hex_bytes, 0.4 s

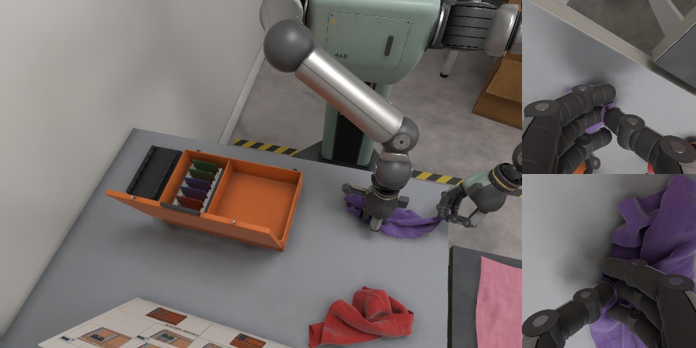R 224 872 419, 1 100 -1, 29 1 96, 0, tips 0 -5 142, 23 4 144, 0 12 147, -23 5 144. L 395 823 399, -41 91 -8, 19 1 -98, 0, tips 0 5 142, 23 -4 144, 0 -11 147, -23 -3 144. Base. Camera 896, -7 83 55, 100 9 0

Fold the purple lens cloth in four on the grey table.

81B810722800800800FFF8008137FA8007F28008007ED7FA8007EC800800800800800800800FFF800800800800800800800800800800800800800800800
